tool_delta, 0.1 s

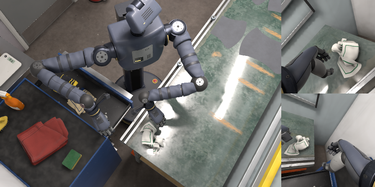R -189 1338 355, 22 97 1, 44 -9 -90, 41, tips 15 19 124, 21 75 126, 4 75 125, -13 75 122, -28 77 110. L 67 1485 417, 3 100 -4, -66 5 75, 35, tips 15 -22 125, 21 -72 126, 4 -72 126, -12 -72 122, -27 -74 109. Base. Camera 1581, -1 92 38, 100 2 0

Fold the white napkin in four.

R500500500500500500501t500500500i500499500m500500500r500500500l500499500 L512512525497500498499t500500500i500500500m500500500r500500500l500500500 B500500500
